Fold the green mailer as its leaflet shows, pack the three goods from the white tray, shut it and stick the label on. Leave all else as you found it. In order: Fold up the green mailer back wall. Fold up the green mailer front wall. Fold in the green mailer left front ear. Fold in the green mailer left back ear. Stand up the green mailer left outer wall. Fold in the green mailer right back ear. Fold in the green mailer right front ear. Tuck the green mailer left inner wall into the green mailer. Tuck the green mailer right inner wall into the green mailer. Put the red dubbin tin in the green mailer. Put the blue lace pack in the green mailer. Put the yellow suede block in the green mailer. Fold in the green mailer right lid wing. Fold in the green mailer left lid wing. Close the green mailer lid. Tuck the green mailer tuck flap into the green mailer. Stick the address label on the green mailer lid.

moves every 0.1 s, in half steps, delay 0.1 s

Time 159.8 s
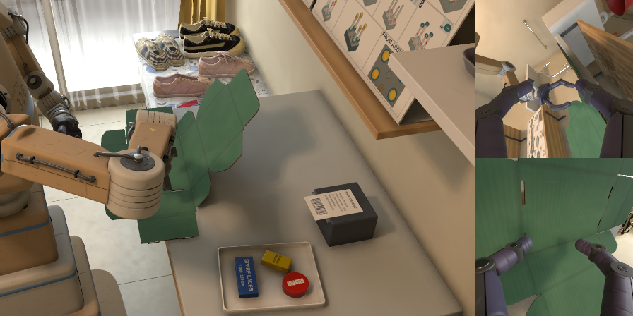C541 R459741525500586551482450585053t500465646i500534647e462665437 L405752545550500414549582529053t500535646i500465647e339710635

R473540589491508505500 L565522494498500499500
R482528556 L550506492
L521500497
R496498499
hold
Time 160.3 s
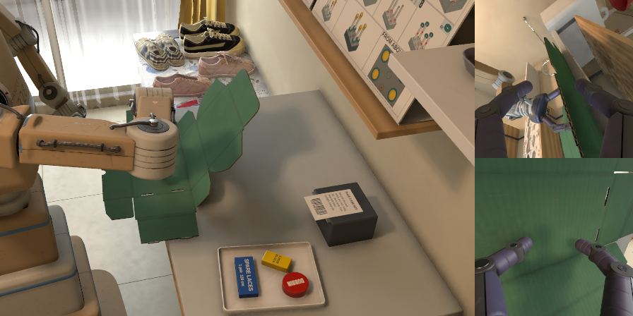C541 R455747537500588547486454588053t500465646i500534647e463669453 L414755545550499413550582528053t500535646i500465647e345714631

R498498499
hold
R500498497 L498496496
R501498496
hold
hold
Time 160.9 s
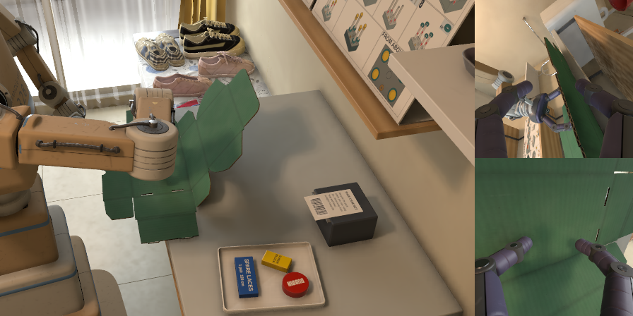C541 R455747537500588547486454587053t500465646i500534647e463669453 L414755544550499414550582528053t500535646i500465647e345714631

hold
R497504500 L497494503
R497512503 L498490506
R498516506499502502500 L496486507500502500500
R499518504 L498482506
R499516504t500497501 L497466503504500501500
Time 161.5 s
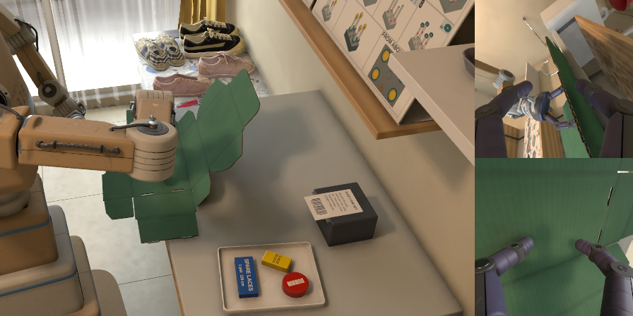C541 R455749538500589546487454588050t500468645i500534647e463670454 L414753545550500413550582528053t500535646i500465647e345712633

Rt500494502 L501446498509500505500
R497510503503500500500t500492503 L510436498512500507500
Rt500490503 L521434499512500507500
Rt500489503 L533438501513500506500
Rt500487503 L543446502513502506500t500494500
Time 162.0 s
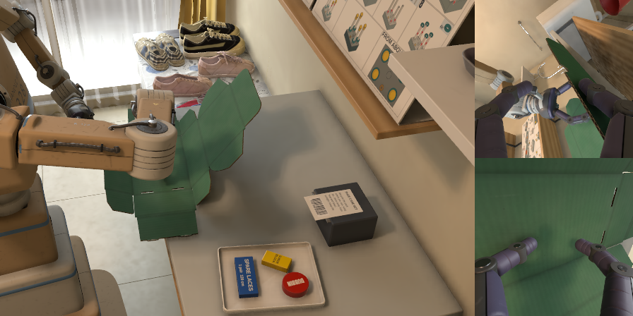C541 R456749538500589546487454588047t500471644i500534647e463670455 L416742546550509414545582535057t500539646i500465647e344705639

Rt500486503 L554456504513502506500t500493500e548472514
Rt500485503 L560468503516500506500
Rt500484503 L564482504521500509500t500494499
Rt500483503 L567494504524500512500
Rt500482503 L567508504524500512500
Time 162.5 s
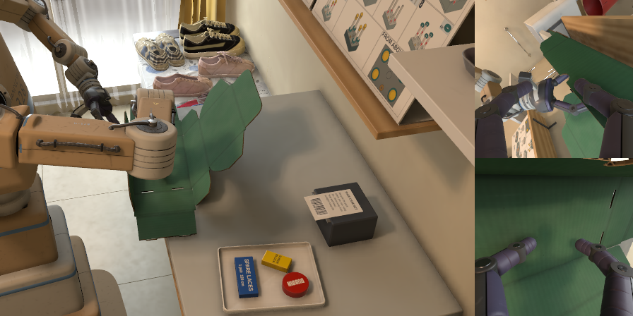C541 R456749539501589546487454588048t500470645i500534647e463670455 L430734547547527416538579547049t500532646i500465647e358698642

Rt500482503 L559518505522500511500t500502500
Rt500481503 L537516502515500507500
Rt500480503 L510504500504500501500t500505501
Rt500479502 L468488497488498493500t500506501
Rt500479502 L430478494474498484500t500507502
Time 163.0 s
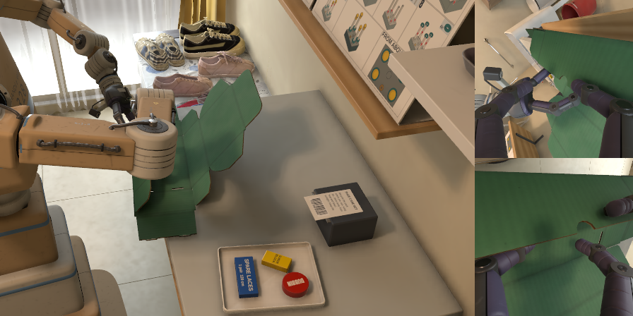C541 R456749539500589547487454588049t500469646i500534647e463670455 L438736548545538420534576555048t500530645i500465647e364697641

Rt500478502 L407492490468500482500t500507501
L410510490470500483500t500506501
R495516493t500478501 L441512493481500489500t500503500
L473506495t500499500
hold
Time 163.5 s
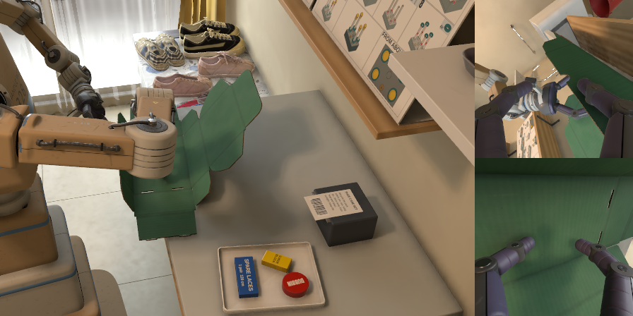C541 R456748539501589547487454588050t500468646i500534647e463670455 L421736547549516414543581540056t500538647i500465647e348702642

Lt500497500
hold
hold
Rt500478501
L499498494
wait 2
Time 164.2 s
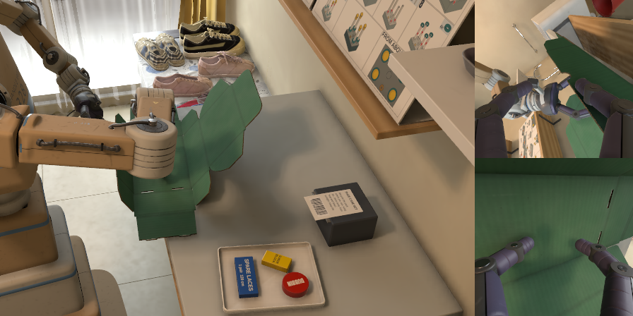C541 R456748539501588547487454588051t500467645i500534647e463670455 L420736546549515414543581539053t500535647i500465647e347702641

hold
L503504513498502524500
L507514529495504550500e523468519
L511518540494504563500
L509520539494504563500
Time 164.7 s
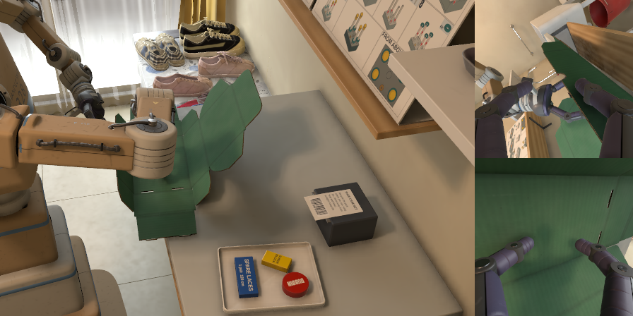C541 R456748539501588547487454588051t500467645i500534647e463670455 L421737549545521413530588537053t500535647i500465647e349699643

Rt500479501 L509518539493506565500
L510518542494506563500
L510514557496506554500
L510508573498504543500
L507502586500502526500
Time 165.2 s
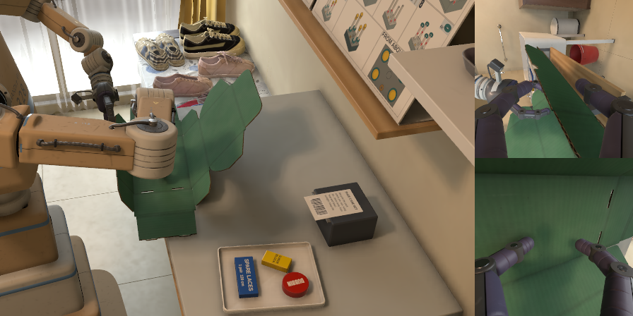C541 R456749539501588547487454588051t500467645i500534647e463670455 L423743561526535410482593531053t500535647i500465647e357693645

L509494583
L527484561
L548476530
Rt500479501 L561474499503504497500
L562474479507508495500
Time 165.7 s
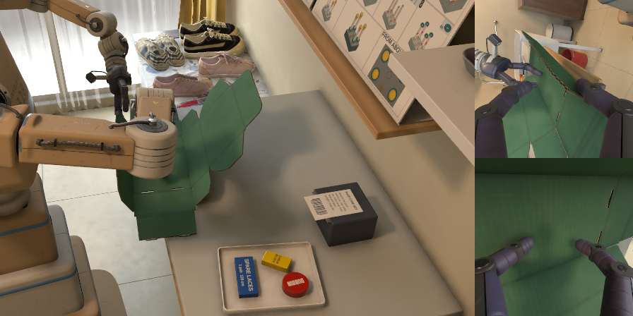C541 R456749539501588547487454588051t500467645i500534647e463670455 L430741579521538410472591531053t500535647i500465647e365687646

L554480459514516493500t500500499
L543486445520522491500
L528490432523526488500
L513498428523526485500
L495506428523528485500
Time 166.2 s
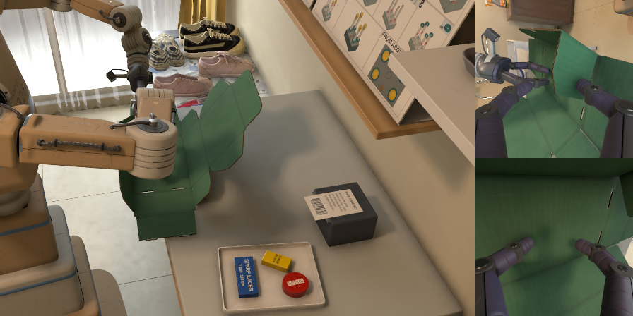C541 R456749539501588547487454588051t500467645i500534647e463670455 L441738567509549413485587547053t500535646i500465647e383682638

L481512432521526487500e544480472
L467520439517524488500e529490477
Rt500479502 L464522449512518492500t500500501
L472514469507510495500
L491502492501502498500
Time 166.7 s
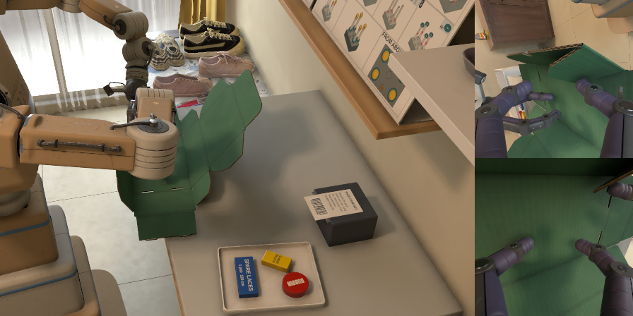C541 R456749539501588547487454588051t500467645i500534647e463670455 L436742553498561420504580560053t500535646i500465647e390680633

L518484531491488505500
L540470564483474512500
L536470595477470509500
L518478606477474502500
L510484613486488483500
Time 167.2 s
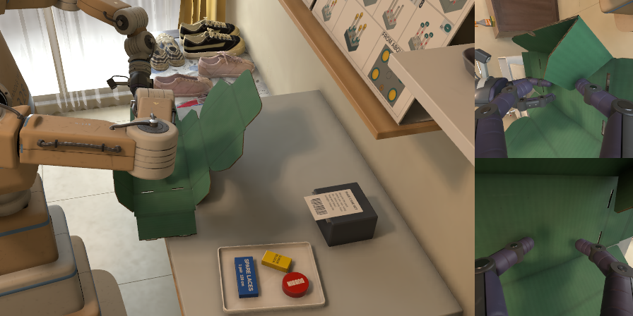C541 R456749539501588547487454588051t500467645i500534647e463670455 L441738566507552415492586551053t500535646i500465647e382680640

L510488613497502463500
L516494594505508457500
Rt500479502 L528500573508506460500
L553514549512502461500
L577526530516498459500
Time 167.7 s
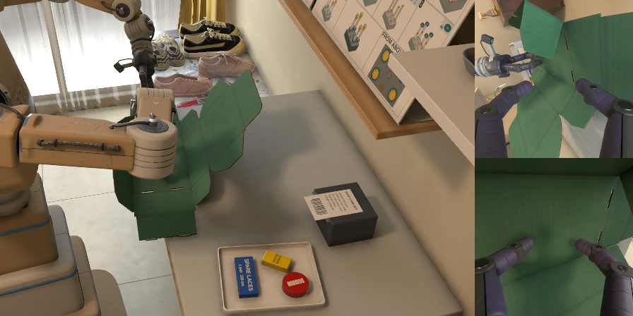C541 R456749539501588547487454588051t500467645i500534647e463670455 L447737591522546414518585550053t500535646i500465647e379677642

L590534520518496460500
L591534513519494461500
L568524497514498470500
L545516477511504481500
L522508445506514489500
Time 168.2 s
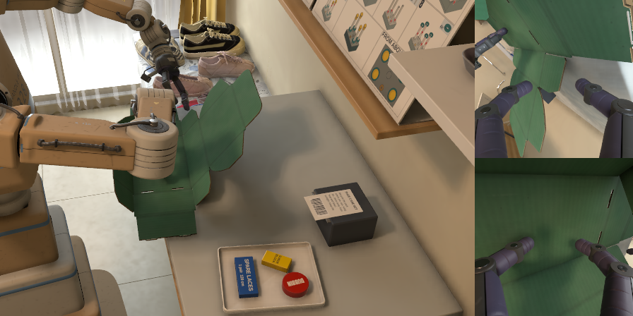C541 R456749539501588547487454588051t500467645i500534647e463670455 L467745595537548420542568560053t500535646i500465647e390682632

L503500424502522494500
L473490441501528498500
L451478472502530501500
L443468481501520506500
L450464466500506513500
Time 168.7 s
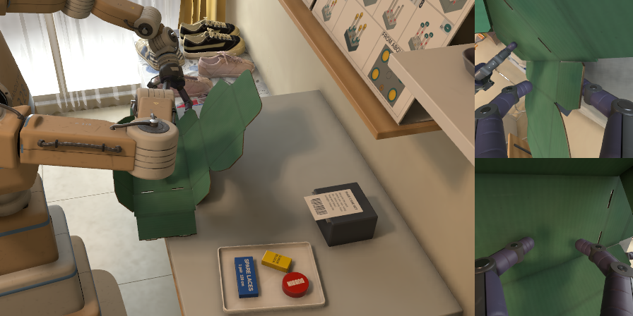C541 R456749539501588547487454588051t500467645i500534647e463670455 L462743583521548415556565551054t500536647i500465647e393678630

L464468447501484524500t500499499
L480472434502468535500e466498532
L499480426502458541500t500498499
L514488426501456540500
L531500432499454538500t500498500
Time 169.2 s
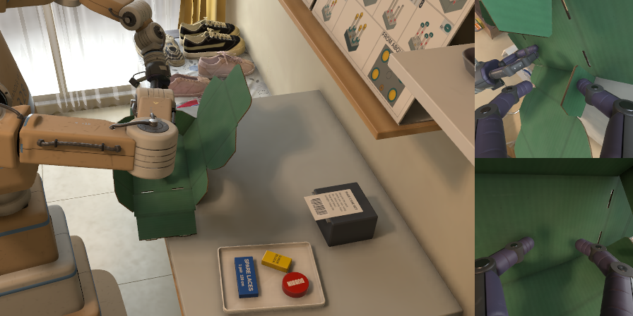C541 R456749539501588547487454588051t500467645i500534647e463670455 L457737569525555421525575561054t500536646i500465647e387678636

L540512442498456537500t500498500
L547522453497462532500
L549528463498468524500
L532520480500482513500
hold
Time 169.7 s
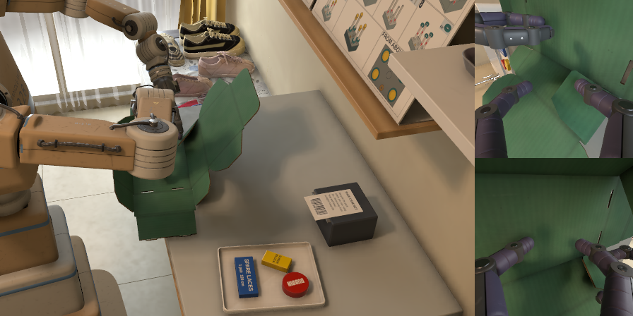C541 R456749539501588547487454588051t500467645i500534647e463670455 L469742558534562430483578561052t500534646i500465647e395683626

L501500498500498500500
L498498499t500501501
hold
Lt500502501
L493494502500504497500
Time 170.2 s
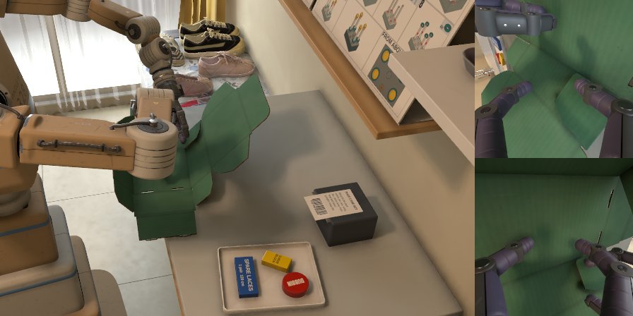C541 R456749539501588547487454588051t500467645i500534647e463670455 L469743557535563430482578561052t500534646i500465647e395683626

L470476524501524483500
L442460551503544466500t500502500
L431464580498550459500
L431478596489544463500
L430490606478524482500t500499500
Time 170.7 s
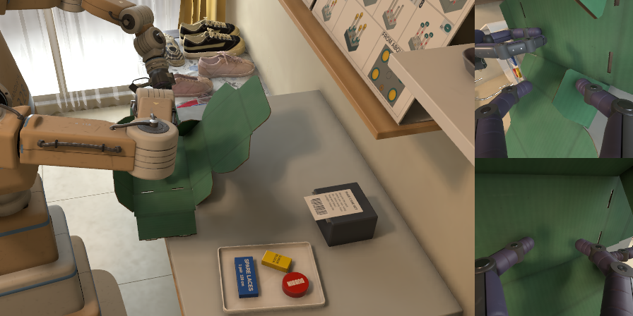C541 R456749539501588547487454588051t500467645i500534647e463670455 L459737569527556422516578561054t500536647i500465647e385679638

L427494606469504506500
L424500601461488528500
Rt500478502 L426504586456478544500
L432508566456472557500
L438508550458468564500
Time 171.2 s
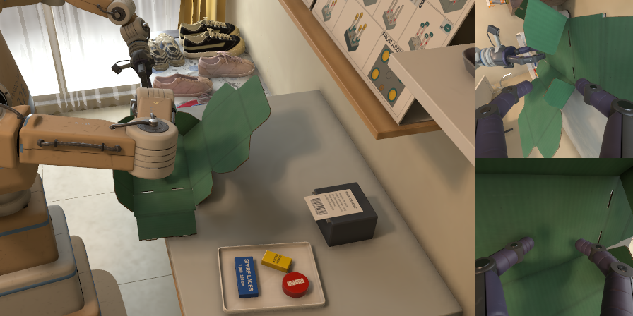C541 R456748539501588547487454588051t500467645i500534647e463670455 L441737594526533409499594534053t500535647i500465647e369683646

L439510543457466568500
L438510540457466571500
L440510541457466571500
L441512540459466568500
Rt500479501 L448524537464472556500
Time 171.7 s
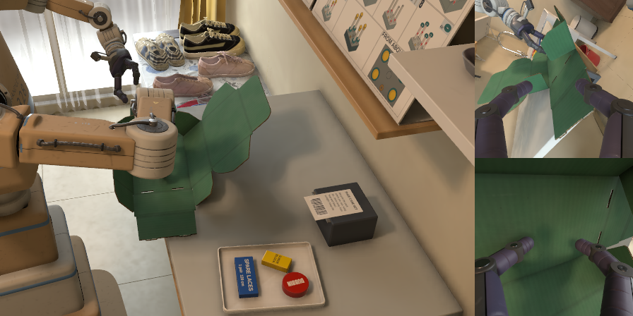C541 R456748539501588547487454588051t500467646i500534647e463670455 L426739606539518410440580490053t500535647i500465647e352690648

L458544535470478545500
L477574525483486527500e529528480
L490600515e565542463
L496598499
L502578478
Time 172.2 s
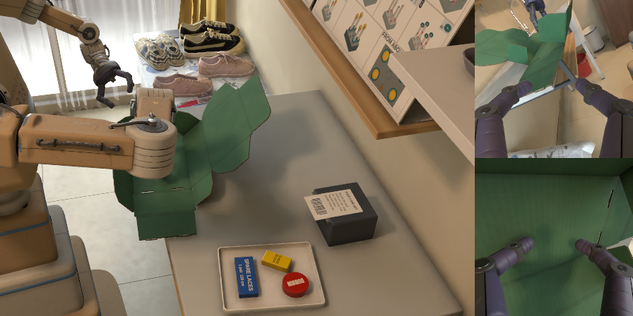C541 R456749539501588547487454588051t500467645i500534647e463670455 L418757613547514413424556468053t500535647i500465647e358699641

L509548445
L513516422
L511466439506504492500
L510428472513510482500
L516410487520518470500
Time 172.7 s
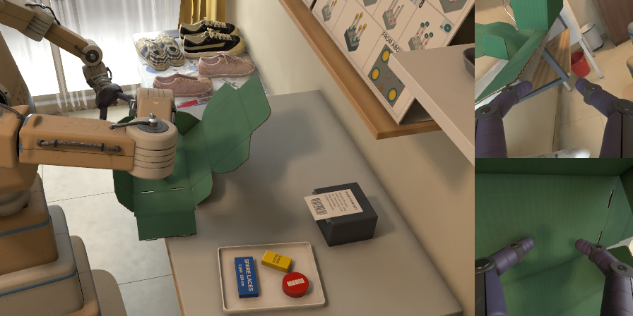C541 R456749539501588547487454588051t500467645i500534647e463670455 L421761601546514412425560471053t500535647i500465647e355702641

L525408479525522461500
L535414467527526455500
L546424460527528452500
L555438452524530452500
L563448449522530451500
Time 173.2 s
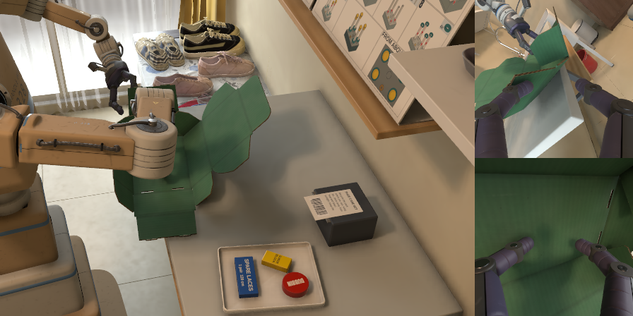C541 R456749539501588547487454588051t500467645i500534647e463670455 L429741595533520408449586500052t500535647i500467647e360691645

L569458445521530453500i500498500
Rt500480501 L570466441520528454500
L562478435518522463500
L551486426519516471500i500498500
Rt500479502 L541490417519510480500i500498500
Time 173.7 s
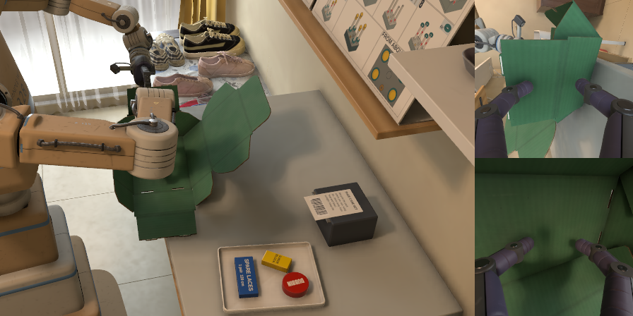C541 R456749539500588547487454588050t500467645i500534647e463670455 L446734580519526405488596524053t500535647i500466646e380685639

L529494415517506488500
L515496445511502496500
L505496475
Li500500501
Lt500499499i500501500
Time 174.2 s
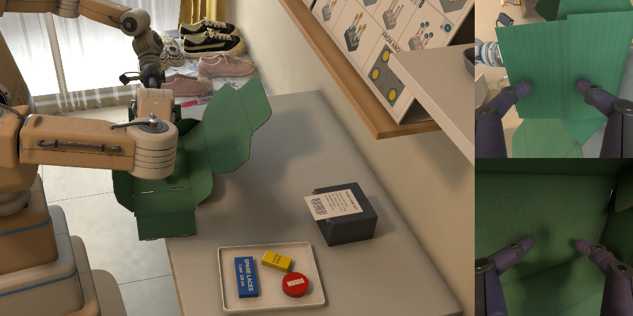C541 R456749539501588547487454588051t500467645i500534647e463670455 L451733567517534408496594534055t500536647i500465646e384685636

L498492499501500498500
L495456509516498500500t500498499
L492416519531498500500e489426538
L493394512544498500500
L495396493550498500500
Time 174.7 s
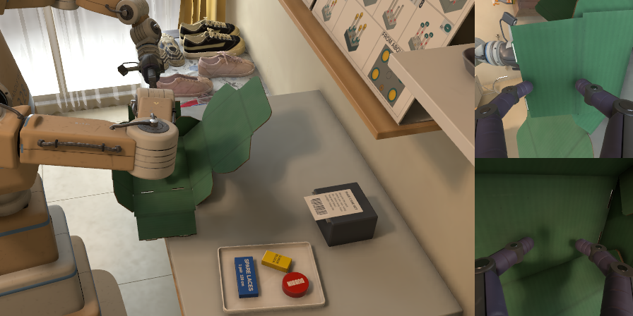C541 R456749539501588547487454588051t500467645i500534647e463670455 L450723570518547414496588547052t500535645i500466646e382673641

L500414474548496501500t500500501
L504438461543494505500
L509466440539490509500
L514488421542488512500
Rt500480502 L513508422538488511500
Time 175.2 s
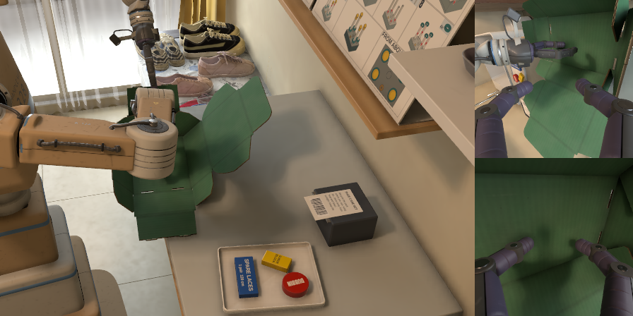C541 R456749539501588547487454588051t500467645i500534647e463670455 L452707562520577440489563577052t500535646i500466646e395655631

L510522435531488510500
L505548460516492506500
L502574478507496504500
L499594492
R495512493 L498600493e505558494
